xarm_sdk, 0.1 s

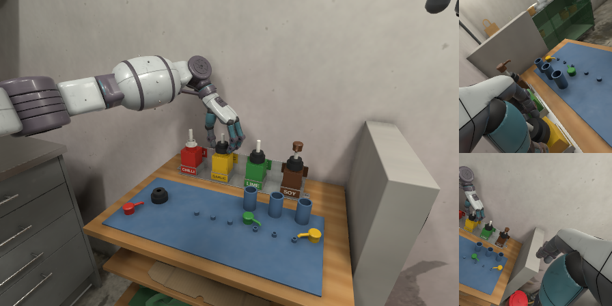R 520 -330 509, 0 0 -100, 100 0 0, 119, tips 21 -14 152, 30 130 154, 6 130 155. L 920 89 127, 1 0 -100, 5 100 0, 46, tips 22 -25 153, 30 -91 154, 6 -90 154. Camera 255 -270 472, 80 40 -44, 46 -89 2
right.set_servo_cartesian([520.2, -330.1, 509.2, 180.0, -0.2, 90.0])
right.set_gripper_position(850)
right.move_thumb(21.3, -13.6, 151.9)
right.move_index(29.9, 129.6, 153.6)
right.move_middle(5.8, 130.3, 154.5)
left.set_servo_cartesian([920.1, 88.9, 126.7, 179.7, 0.4, 176.9])
left.set_gripper_position(327)
left.move_thumb(22.3, -24.6, 153.5)
left.move_index(30.1, -91.0, 154.1)
left.move_middle(6.3, -90.4, 154.3)

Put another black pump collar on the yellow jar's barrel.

right.set_servo_cartesian([520.4, -330.2, 509.0, 180.0, -0.2, 90.0])
right.move_thumb(21.2, -13.5, 151.9)
right.move_index(30.0, 129.5, 153.6)
left.set_servo_cartesian([920.1, 88.9, 125.7, 179.7, 0.4, 180.9])
left.set_gripper_position(357)
left.move_thumb(22.3, -21.6, 153.5)
left.move_index(30.1, -94.0, 154.1)
left.move_middle(6.3, -94.4, 154.3)
